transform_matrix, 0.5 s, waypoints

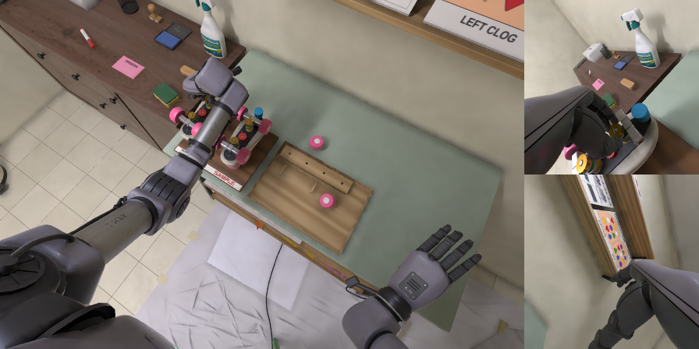R 443 -255 299, 75 -49 -44, 58 16 80, 96, tips 15 -12 123, 26 105 124, 5 106 125, -16 106 122, -40 102 103. L 561 476 170, 0 0 -100, -24 -97 0, 18, tips 14 -28 124, 22 -63 126, 5 -58 124, -12 -43 55, -28 -40 51. Base. Head 33 69. Camera 207 30 869, 30 20 -93, 54 -84 0
right matrix: 0.321 0.576 0.752 0.443 0.858 0.159 -0.488 -0.255 -0.401 0.802 -0.443 0.299; gripper: 0.096; thumb: 0.015 -0.012 0.123; index: 0.026 0.105 0.124; middle: 0.005 0.106 0.125; ring: -0.016 0.106 0.122; little: -0.040 0.102 0.103
left matrix: 0.971 -0.238 -0.004 0.561 -0.238 -0.971 0.003 0.476 -0.004 -0.002 -1.000 0.170; gripper: 0.018; thumb: 0.014 -0.028 0.124; index: 0.022 -0.063 0.126; middle: 0.005 -0.058 0.124; ring: -0.012 -0.043 0.055; little: -0.028 -0.040 0.051
base: 0.000 0.000 0.000
head: 0.575 1.201

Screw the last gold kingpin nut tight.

right matrix: 0.321 0.575 0.752 0.444 0.858 0.159 -0.488 -0.255 -0.401 0.802 -0.443 0.298
left matrix: 0.970 -0.244 -0.001 0.563 -0.244 -0.970 0.002 0.477 -0.001 -0.001 -1.000 0.170; gripper: 0.034; thumb: 0.015 -0.021 0.124; index: 0.023 -0.070 0.126; middle: 0.005 -0.071 0.125; ring: -0.012 -0.040 0.062; little: -0.028 -0.039 0.055
head: 0.572 1.200
